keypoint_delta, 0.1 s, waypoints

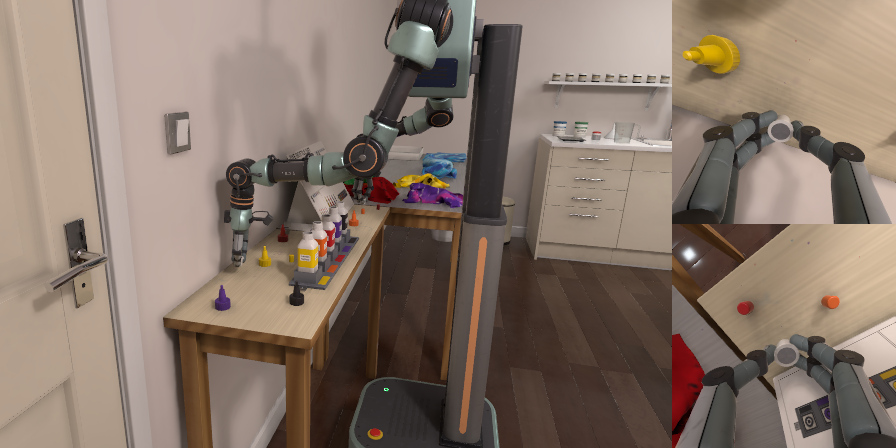R 122 470 1951, 0 100 0, -69 0 -73, 12, tips 0 -15 145, 12 14 146, -12 14 146. L -252 467 1224, -10 99 3, 10 4 -99, 11, tips 0 14 145, 12 -15 146, -12 -14 146. Base. Camera 513, 1 28 96, 100 -2 0

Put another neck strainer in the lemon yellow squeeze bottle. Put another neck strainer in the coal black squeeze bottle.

R472457413491499491510499507t500509497i500493497m500492497 L555433496511499508516501487t500490496i500509497m500506498 B500500500
